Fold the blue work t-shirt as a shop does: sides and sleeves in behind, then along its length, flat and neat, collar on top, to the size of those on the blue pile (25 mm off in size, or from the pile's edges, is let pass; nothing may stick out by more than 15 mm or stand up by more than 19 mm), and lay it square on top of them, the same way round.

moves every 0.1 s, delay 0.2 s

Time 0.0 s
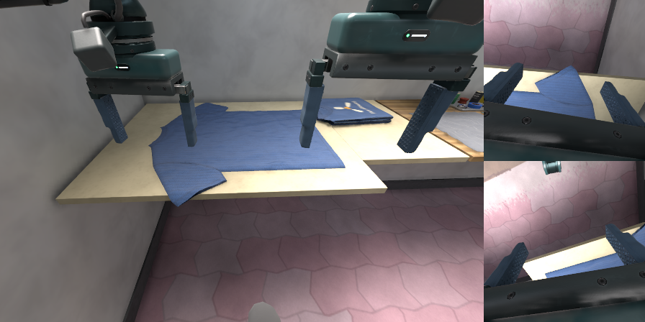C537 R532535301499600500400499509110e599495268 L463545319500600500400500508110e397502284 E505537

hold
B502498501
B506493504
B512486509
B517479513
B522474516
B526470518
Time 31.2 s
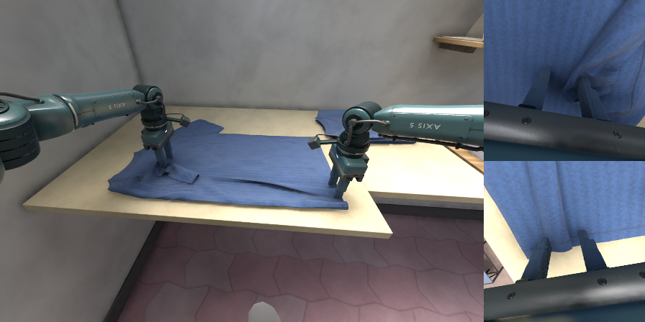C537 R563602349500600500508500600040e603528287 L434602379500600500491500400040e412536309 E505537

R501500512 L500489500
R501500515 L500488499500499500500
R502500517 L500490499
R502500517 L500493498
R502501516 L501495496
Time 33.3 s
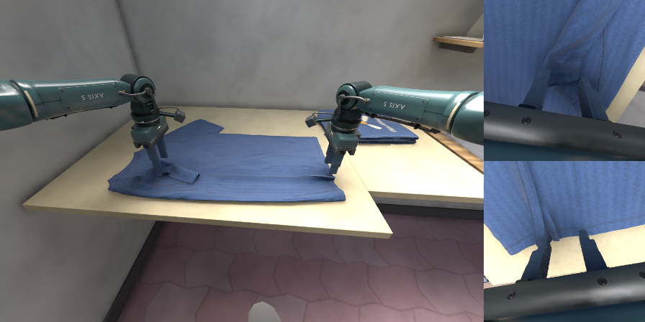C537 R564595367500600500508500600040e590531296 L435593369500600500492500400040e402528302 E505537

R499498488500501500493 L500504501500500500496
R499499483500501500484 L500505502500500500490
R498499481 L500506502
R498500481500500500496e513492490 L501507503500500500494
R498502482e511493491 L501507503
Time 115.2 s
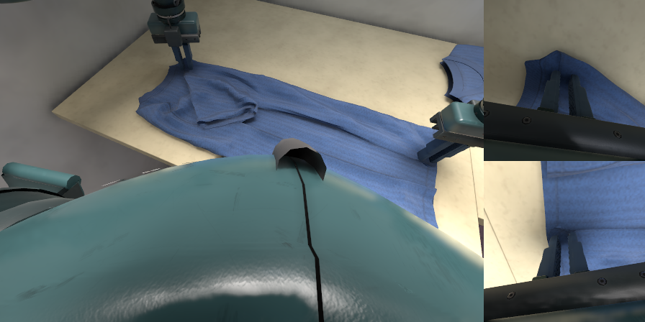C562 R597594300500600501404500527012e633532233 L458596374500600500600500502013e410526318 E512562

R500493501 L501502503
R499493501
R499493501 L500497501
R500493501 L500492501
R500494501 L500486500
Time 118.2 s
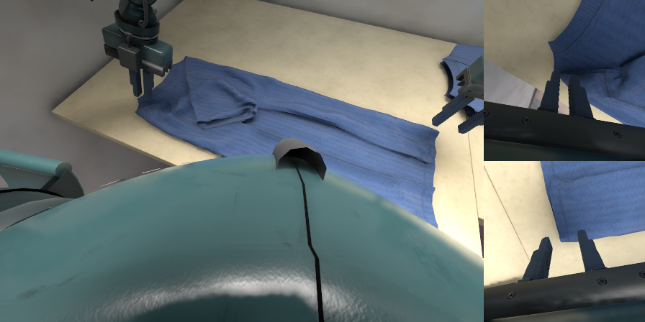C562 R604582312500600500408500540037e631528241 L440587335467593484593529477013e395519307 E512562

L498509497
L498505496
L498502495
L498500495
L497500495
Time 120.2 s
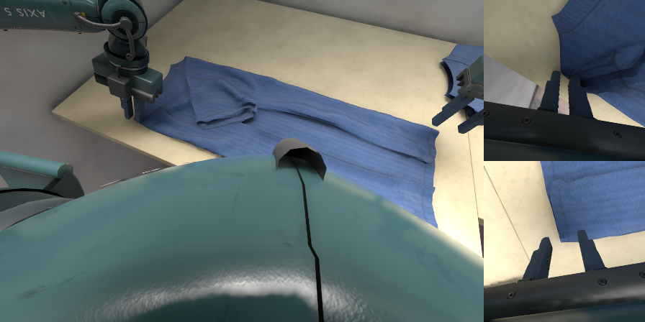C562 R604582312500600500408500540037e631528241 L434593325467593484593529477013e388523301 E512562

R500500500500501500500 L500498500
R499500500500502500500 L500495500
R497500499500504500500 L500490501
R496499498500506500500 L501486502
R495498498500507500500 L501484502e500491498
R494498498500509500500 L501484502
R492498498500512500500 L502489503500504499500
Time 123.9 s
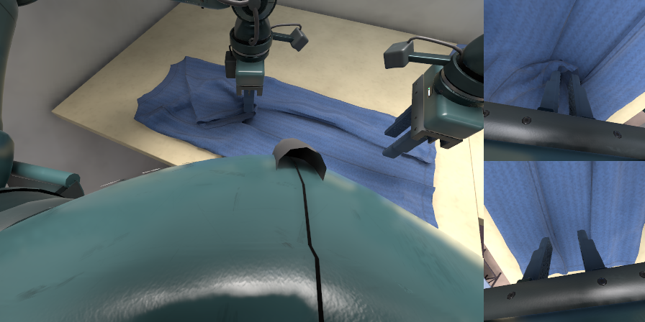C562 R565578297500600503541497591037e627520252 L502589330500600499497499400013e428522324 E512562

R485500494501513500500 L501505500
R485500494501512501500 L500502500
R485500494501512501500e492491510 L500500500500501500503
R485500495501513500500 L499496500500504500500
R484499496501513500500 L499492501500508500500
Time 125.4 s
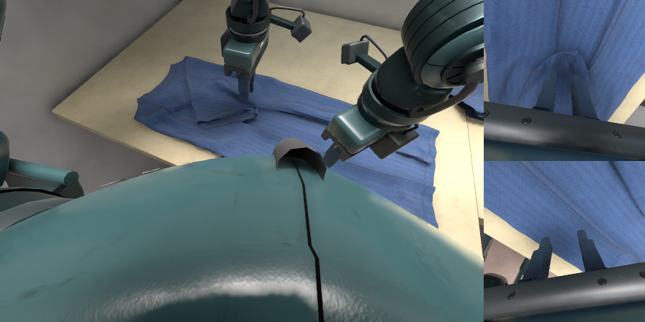C562 R539578291503600508588493547037e611509273 L500582333500600499464499407020e427519323 E512562

R480500503502506501500e480491514 L497499506499515500500
R479500504501506502500 L496499506500515500503
R478500504501506502500 L496499506500515499500
R477501504501506501500 L495499507499514499500
R477501505502506501500 L495499508499514499500
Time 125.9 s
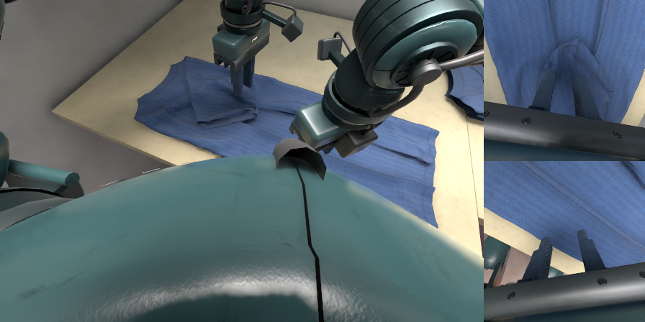C562 R528578292501599510593495537037e601506281 L498581336501600498440499420026e425521323 E512562

R477501505502506502500 L496499508499515500504
R477500505501506502500 L495498508500515500500
R476500506501506502500 L495499509500515499500
R475500507501506501500 L494499510499514499500
R474501507501506501500e473495509 L495500510499514500503
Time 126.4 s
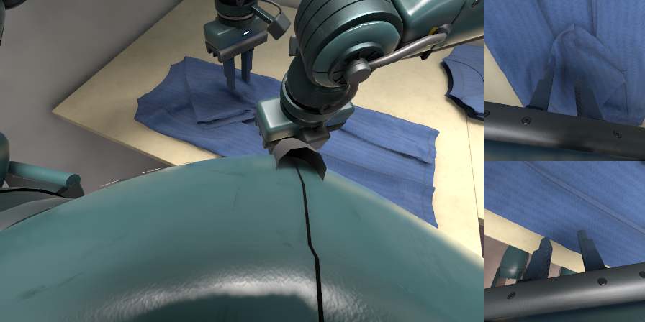C562 R516578295500599513597496526037e589504288 L496580340501600496420498439030e423522322 E512562

R474501508502506502500 L495499510499515500500
R475500508502506502500 L494499510500515499500
R475500508501506501500 L494499510500514499500
R475501508501506501500 L493500511500514499503
R477501508501505501500 L493500512499515499500
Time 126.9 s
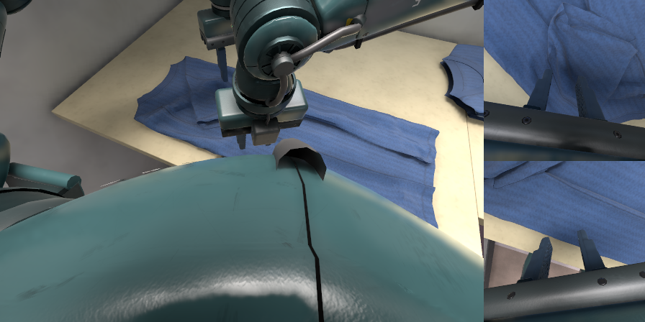C562 R502578299499599515599498514037e575503293 L493580345501600495407499463033e422524322 E512562

R480500508501504501500 L493500511499514500500e500500500
R484500506501503501500 L495500510500513500500e501498500
R488500505501503501500 L496500509500511500500
R492501503 L497500507500507500500
R496501502 L498500504500504500500
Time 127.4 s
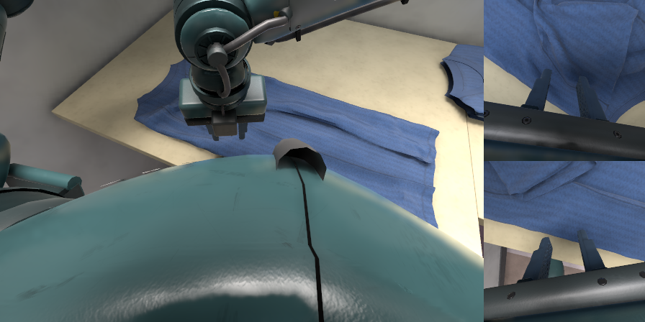C562 R491579302500599516600499506037e564504295 L489580351500600493401499488036e422525322 E512562

R498500501 L499500502500502500500
hold
hold
hold
B500499499
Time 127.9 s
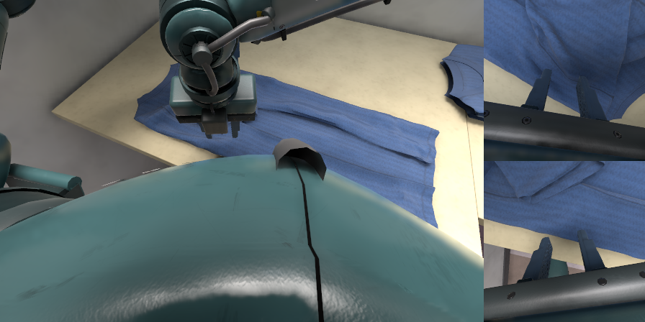C562 R488579303499599517600500504037e561504296 L488580353500600493400499496036e422525323 E512562

R501500500500501500500 B500496496
R501500500 B499491491
B498486486
B498482481
B498478477
L500500500 B498474473
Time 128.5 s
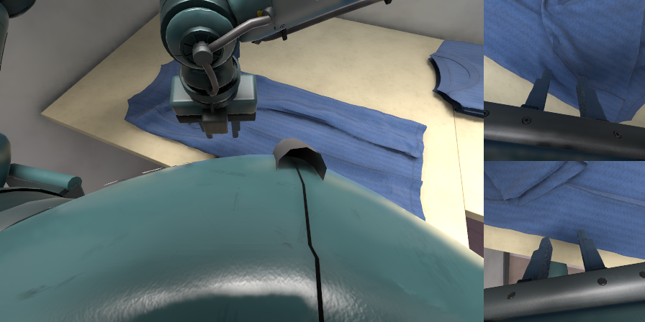C562 R488579303500599517600500503037e560504297 L488580353500600493400499496036e420525322 E512562

B497470470
B496467467
B496465465
B496464463
B496463461
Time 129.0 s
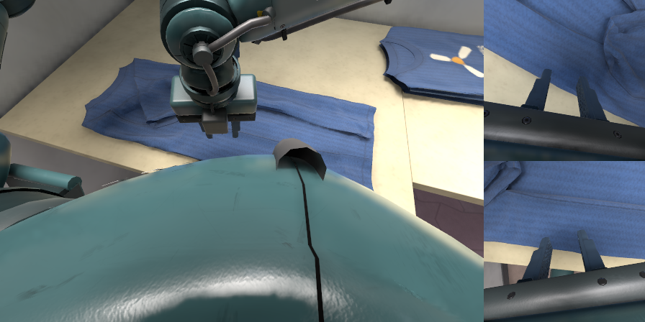C562 R488579303499599517600500503037e559504297 L488580353500600493400499496036e419525322 E512562

B495462461
B495462461
B495463462
B496464463
B496466464
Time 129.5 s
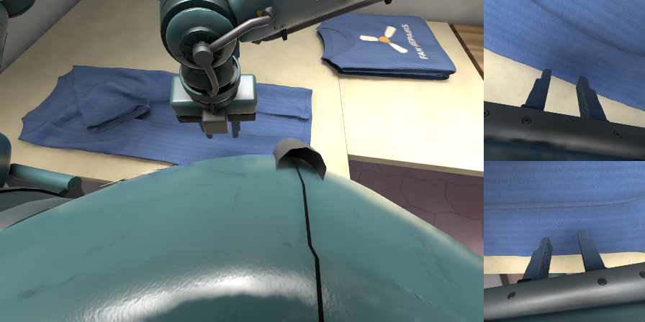C562 R488579303499599517600500503037e559504297 L488580353500600493400499496036e418525322 E512562

B497468467
B497471470
B497475474
B498479477
B498482482
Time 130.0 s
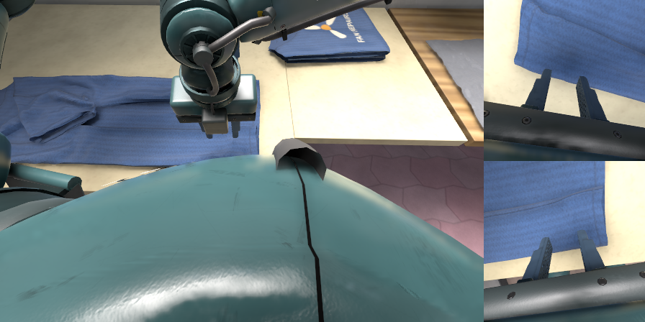C562 R488579303499599517600500503037e559504297 L488580353499600493400499496036e419525322 E512562

B499486486
B499491491
hold
hold
hold
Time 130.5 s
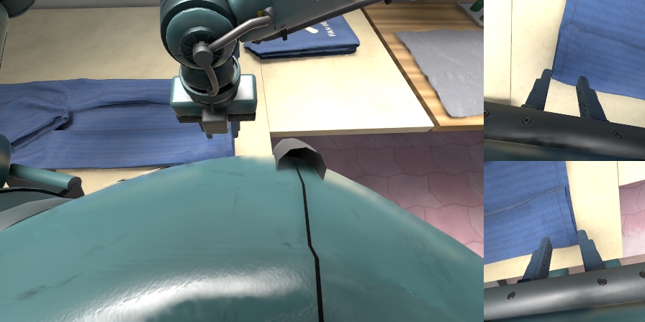C562 R488579303499599517600500503037e561504296 L488580353499600493400499496036e421525323 E512562

hold
hold
R499503500 L499503500500500500503
R499506500500500500503 L499506500
R498510500 L498511501
R497513500500499500500 L497514501
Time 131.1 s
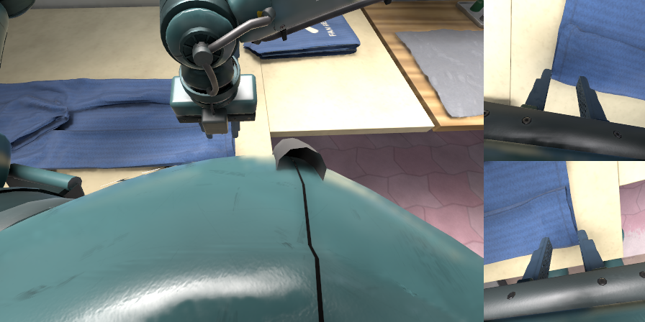C562 R488579303499599517600500503037e561504296 L488580353500600493400499496039e422525323 E512562

R496515500 L496516501
R497516500 L497516500500499499500
R497516500 L497516500500499499503
R497515500500499500500 L497515501
R497511500 L498512501
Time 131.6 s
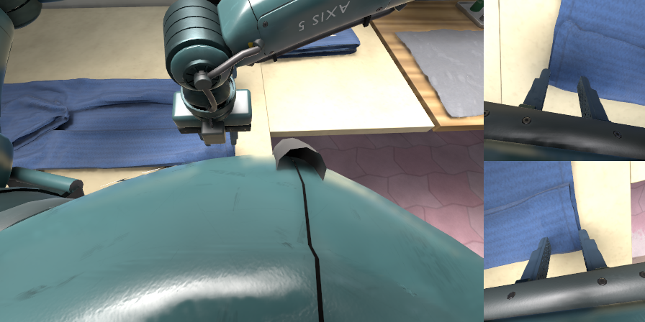C562 R487586304500599517600500504040e559508298 L486588353500600493400500496039e420528323 E512562

R498507500 L498508501
R499504500 L499503500
hold
L500500500
hold
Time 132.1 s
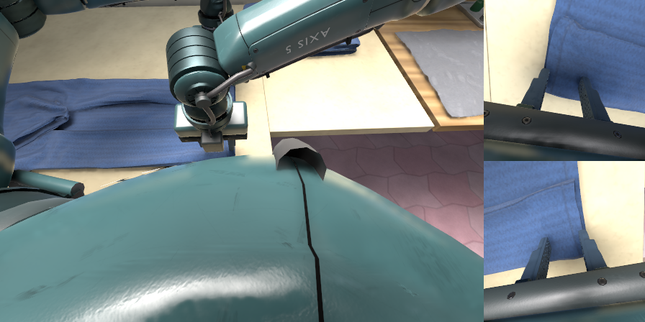C562 R486591304499599517600500505040e557510299 L485593354500600493400500495042e419531322 E512562

hold
R500501500 L500502500
R500502500 L500503500
R500503500 L500504500
R500504500 L500504499500500500497
R500504501 L500504499500500500496
R500503501 L500504500
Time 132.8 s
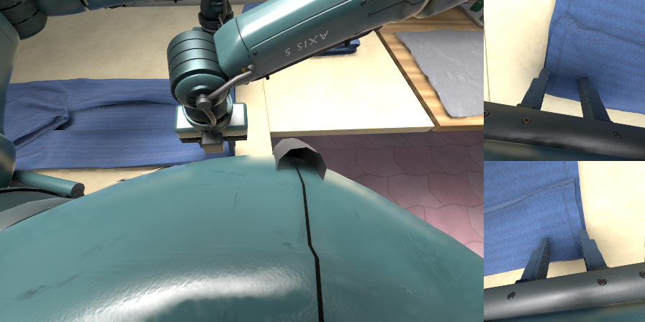C562 R486592304499599517600500505040e556511299 L485594354500600493400500495042e419532322 E512562

R500503500 L500504500500500500503
R500503500 L500504499
R500504501 L500504499
R500504501500500500495 L500504500500500500493
R501503501
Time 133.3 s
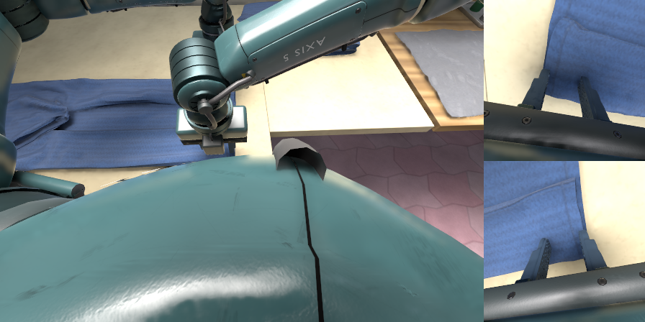C562 R486594304499599517600500505040e556512299 L485595354501600493400500495041e419532323 E512562

R501504501 L500504499
hold
R501503501500500500493 L500504499499500500494
hold
hold
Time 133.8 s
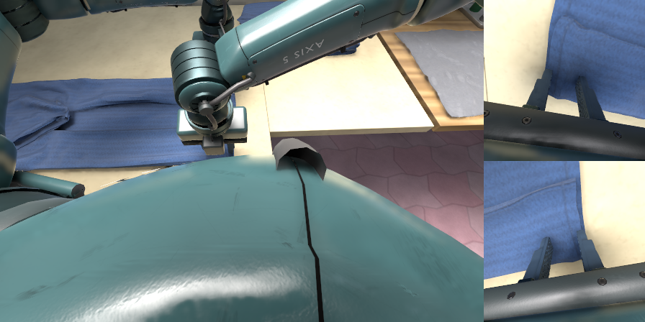C562 R486595304499599517600500505036e556512299 L485596354501600494400500495034e419532323 E512562

L500504500
R501503500500500500494 L500504500499500500494
hold
R501503501500500500493 L501504499500500500493
hold
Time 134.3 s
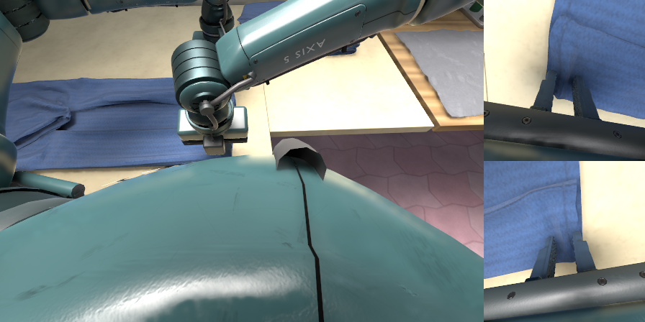C562 R486594304499599517600500505024e556512299 L485595354501600493400500495024e419532323 E512562

hold
hold
R502503501500500500493 L501504500499500500493
hold
R502503500500500499494 L500504500499501500494
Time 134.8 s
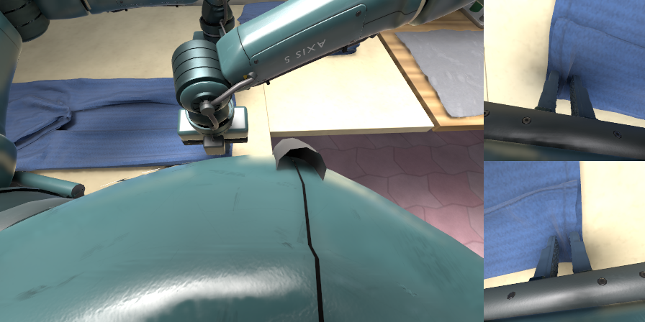C562 R486594304499599517600500505013e557512299 L486596354501600494400500495013e419532323 E512562

R502503500500500499494 L500504500499501500494
L501504500
R501504501
hold
R502503500 L500504500500500500490
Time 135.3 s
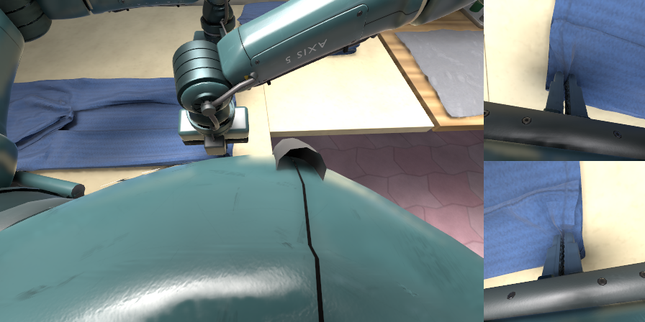C562 R486594304499598517600500505004e557512299 L486596354501600493400500495004e420532323 E512562

hold
hold
hold
R501504501
hold
hold
R501503500
hold
hold
hold
R501504501
hold
hold
R501503500
hold
hold
hold
R501504501
hold
hold
R501503500
L500505500
hold
L500504500
R501504501
hold
hold
hold
R501503500
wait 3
R501504501
hold
hold
R501503500
hold
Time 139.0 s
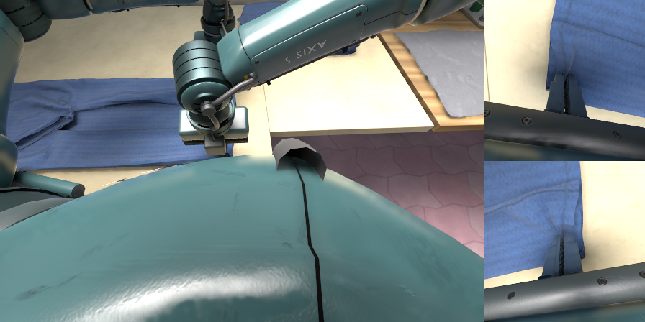C562 R486594304499598517600500505004e557512299 L486596354501600494400500495003e420532323 E512562

hold
R501504501
hold
hold
R501503500
hold
hold
hold
R501504501
hold
hold
R501503500
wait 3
R504503501500500500510 L502503500499500500510
R506502501500500500519 L504503500499500500519
R507501501 L506503500
R507502501500500500516 L506502500500500500516
R506502501 L506502500
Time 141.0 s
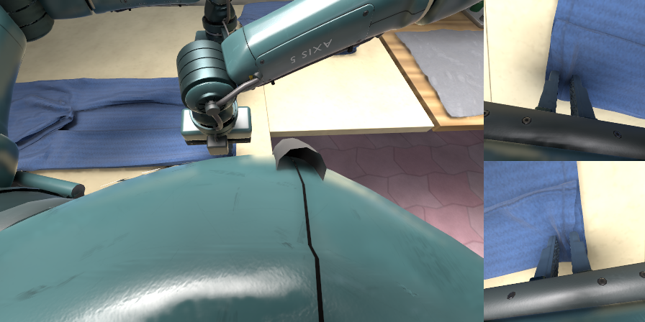C562 R487594304499598517600500505021e558512299 L487595354501600493400500495021e421532323 E512562

R506502500500500499511 L506503500500500500511
R507502500 L506503500
R506502500 L505502500
R504502501
R503501501 L502501500
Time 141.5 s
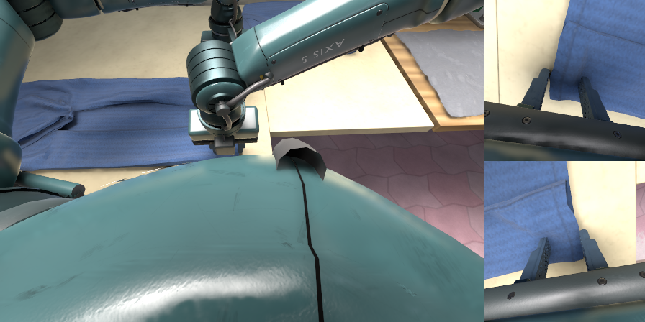C562 R490594304499598518600500505042e560511299 L490596354500600493400500495042e424533324 E512562

R502496500 L501496500
R501491500499500500503 L501492500500500500500
R502491500498500502500 L502492500501500502503
R505495500496500504505 L504495500502500504505
R506498499495500504500 L505497501503500505500
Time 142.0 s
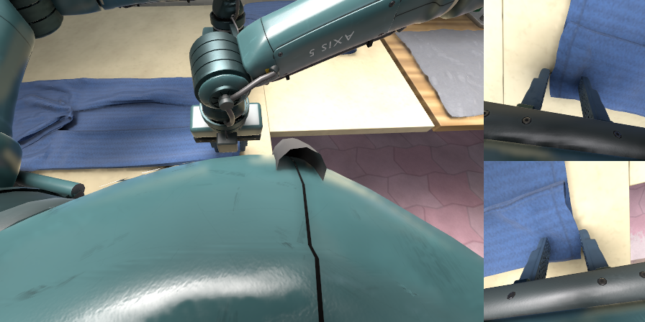C562 R491592304499599517600501505045e562511298 L491593354500600493400500495042e424532324 E512562

R505498499495500504503 L505498501503500505503
R505497500495499504500 L504498501503500505500
R505498500495499504500 L505498500502500505500
R503499500497500503500
hold
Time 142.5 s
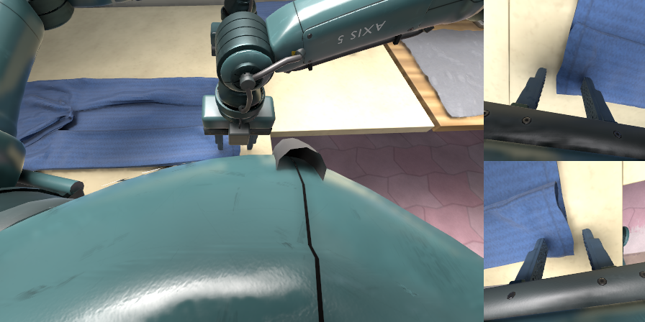C562 R494590304491599508599509505050e570513298 L493592354491600498401491495050e430529325 E512562

hold
hold
R499501500 L498502500
R498503500 L496503500
R497505500 L495504501501500500500
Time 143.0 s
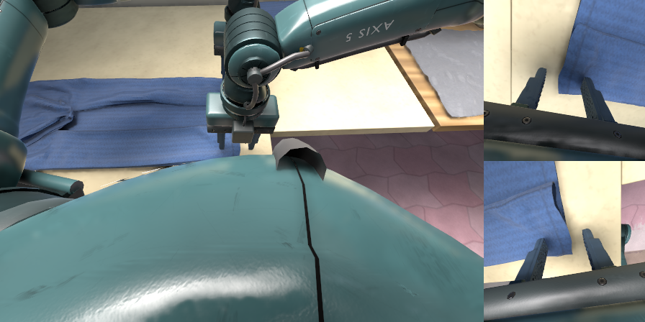C562 R495590304489599506599511505050e573514298 L494592354489599499401489495050e431529325 E512562

R496505499 L495505501
R496504499 L495505500
R497503500 L495504500
R498502500
hold
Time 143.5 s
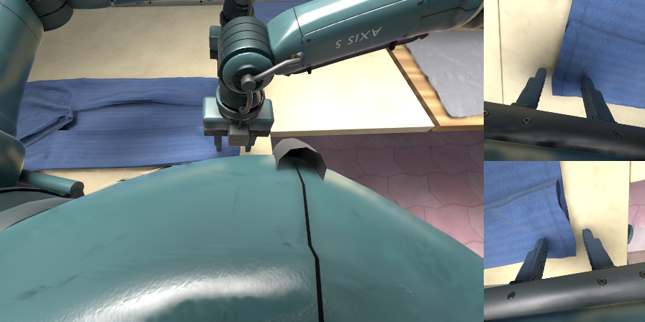C562 R493592304489599506599510505050e571515298 L491594354489599500401489495050e429530325 E512562

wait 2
R500501500 L500501500
R500502500 L500502500
R500502500 L500503500
R500502500 L500503500
R499503500 L500503500
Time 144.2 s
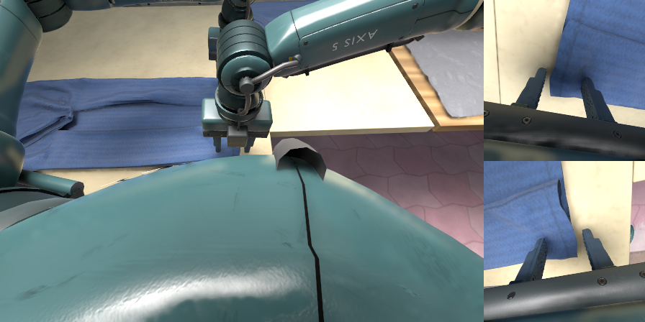C562 R492593304489599506599510505050e570515299 L491594354489599500401489495050e429530325 E512562

R499503500 L499503500
R500502500 L499503500
R500502500 L499503500
R500502500 L500503500
R500503501
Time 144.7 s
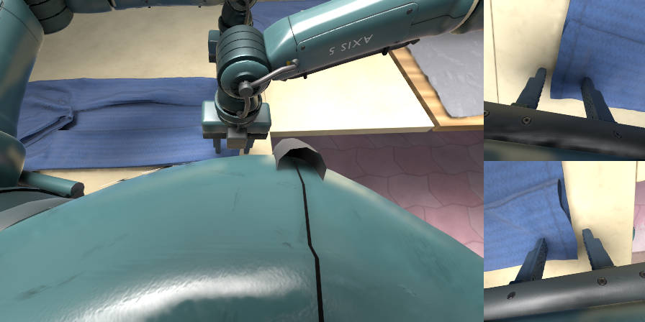C562 R492594304489599506599510505050e570516299 L491596354489599500401489495050e428531325 E512562

R499502501501500500493 L499503500500501500493
R497502501 L497503500
R496501500500500500490 L495503500500500501489
R495501500 L494503500
R496501500500500500490 L494502500500500501490
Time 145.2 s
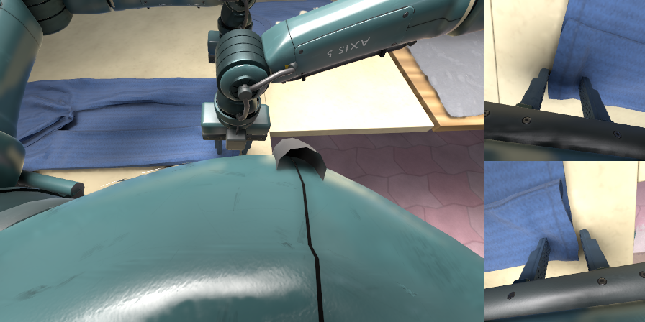C562 R492595304490599507599510505044e569516299 L490596354490600500401490496043e428531325 E512562

R495501500500500500490 L494503500500500500490
R496501500500500500493 L496502500500500500493
R496502500 L495503500
R496502500500500500490 L496503500500500500490
R496502500500500500490 L495503500
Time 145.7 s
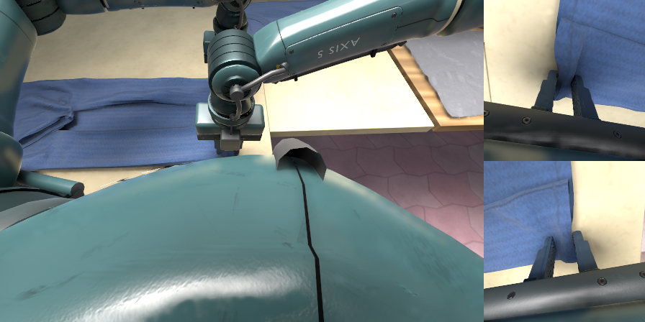C562 R490595304489599507599510505026e567517300 L488596354490599500401490495021e426531324 E512562

R496502500500500499492 L496503500499500500494
R496502500500500499494 L495503500499500500494
L496503500
hold
hold
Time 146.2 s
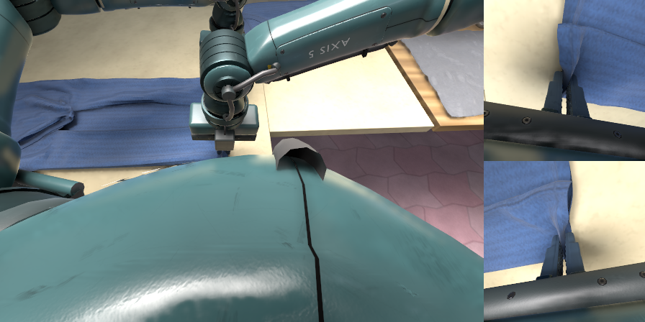C562 R487595304490599507599510505006e565517300 L486596354489599500401489495007e424531324 E512562

hold
R499502500500500500490
hold
hold
hold
R501501500 L499502500
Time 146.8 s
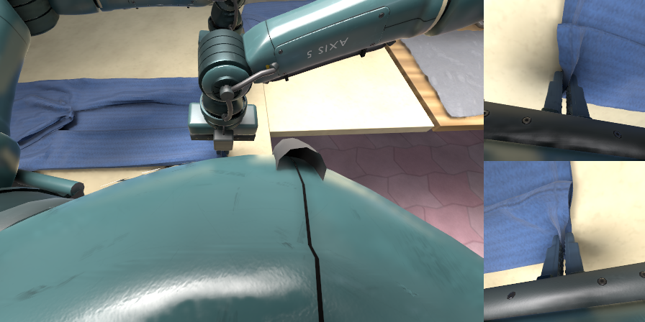C562 R487595304489599507599510505005e564517300 L486596354490599500401490495007e424531324 E512562

R502500500 L501500500
R505497500501500500500 L503498500
R507494500502500500500 L506495501500501500500
R510493500503501500500 L509494501
R513494500503501500500 L513495500
R516497501 L515497500
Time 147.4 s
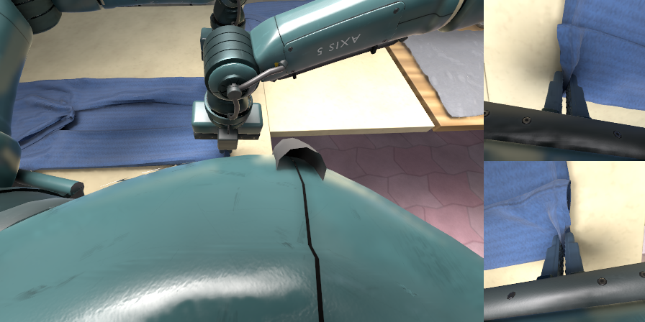C562 R489593304489599509599510505005e567515299 L487594354489599500401489496007e425530324 E512562

R518498501500500500500 L517498501
R519499501 L519500501
R520499501 L520500501
R521500501 L521500501
R522500500 L522499501
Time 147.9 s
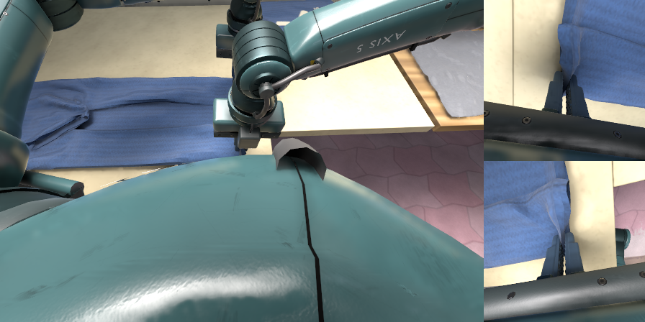C562 R498592304489599511599511505005e575513297 L496593355489599499401489496007e432530325 E512562

R523500500 L523499501
R523500501 L524500501
R523500501 L524500501
R523500501 L523500501
R522499501 L522499501
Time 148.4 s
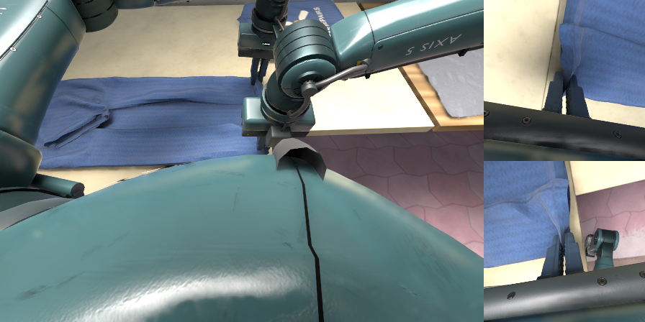C562 R510591305489599511599511505005e587513293 L508593355489599499401489496007e444531326 E512562

R522499501 L522499501
R523499500e521497486 L523499501
R524499500 L524499501
R524498501 L524498501
R523498501 L523498501
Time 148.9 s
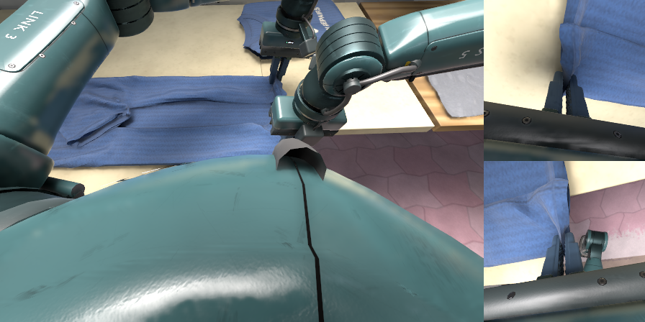C562 R522591305489599512599511505005e598514286 L520592356489599499401489496007e457531325 E512562

R517497501 L518497501
R511495500 L511495500
R504490500 L504490500
R500485501 L500485500
R498482501 L498482500
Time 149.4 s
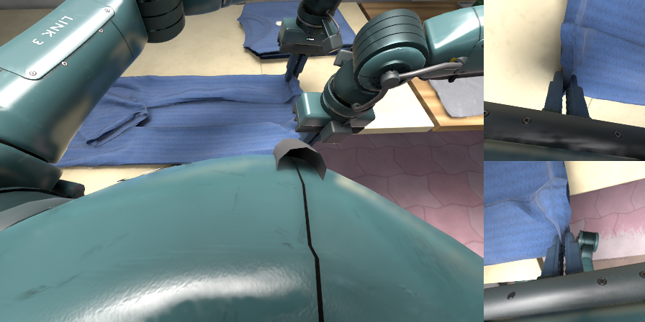C562 R531589306489599511599511505005e607514279 L529590356489599499401489496007e469532322 E512562

R497483500 L497482500
R497487500 L497486500
R498492500 L497491500
R499496500
hold
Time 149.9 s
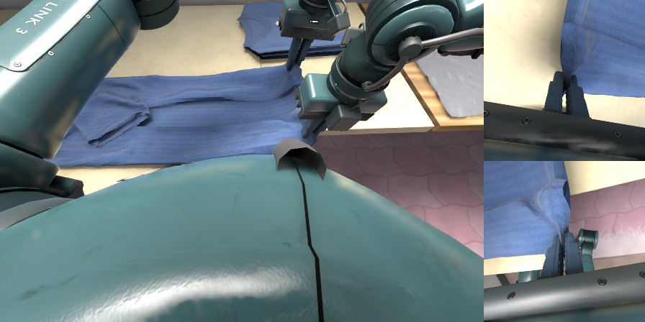C562 R530581306489599511599511505005e607510278 L528582356490599500401490496007e468527322 E512562

hold
R500500500
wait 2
R499497500 L500497500
R499493500 L499493500
R496486500500500499500 L496485500500500499500
R494478500500500498500e492484499 L494478500
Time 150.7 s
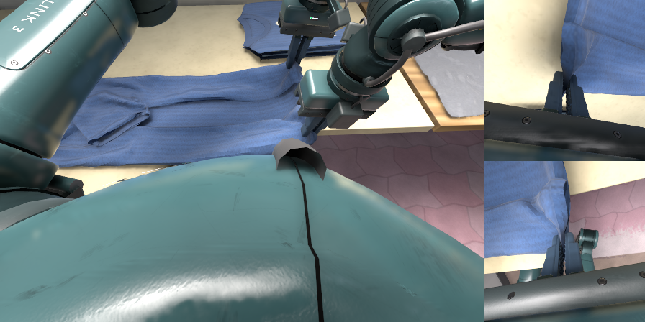C562 R530579305489599511599511505005e607509278 L528581356489599499401489496007e467527322 E512562

R490473500500500498500 L491473500500500498500
R488472500500500498500 L488471500
R486473500500500498500 L485473500500499498500
R484475500500500497500 L484475499500500497500
R481477500500500497500 L482476499500500497500
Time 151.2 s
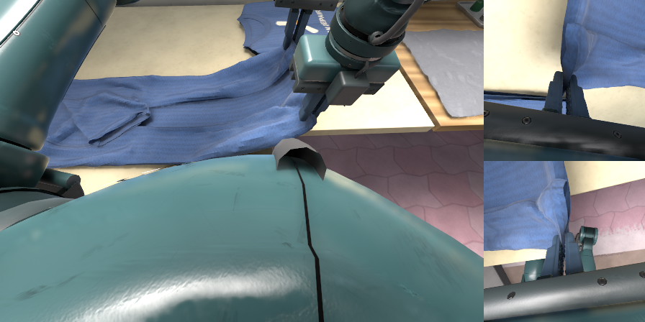C562 R525567305492599511600508505005e602502278 L523568356492600500400492495007e462521323 E512562

R479478500501500497500 L479478499500500497500
R478480499501500497500 L478480499500500497500
R477483499500501497500 L477483499500500497500
R481488499500500497500 L481487499500500498500
R488492500 L487492500500500499500
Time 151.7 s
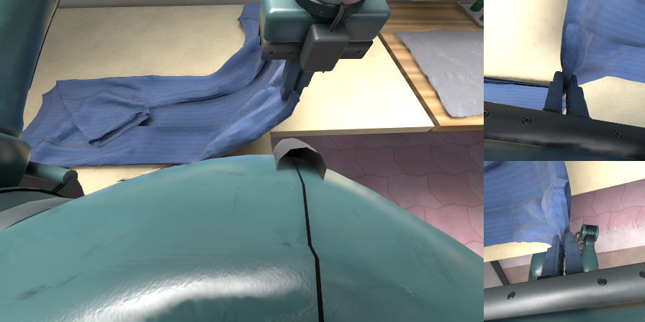C562 R514555305497599512600502505005e591494281 L513556355498600500400498495007e449515324 E512562

R494496500 L494497500500500499500
hold
L500500500
hold
hold
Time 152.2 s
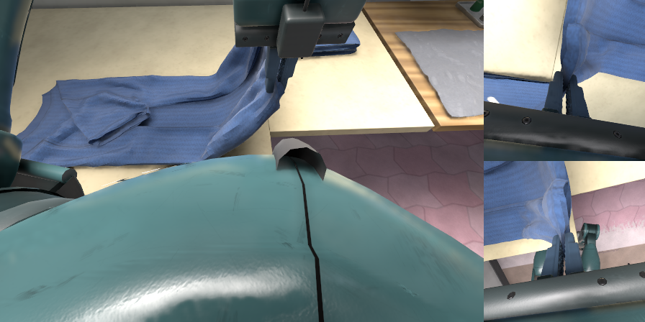C562 R509552305499599512600500505005e584491282 L508553355500600500400500495007e442514323 E512562

B500501500
B499504500
B498507500
B497510500
B497513500
B496517500
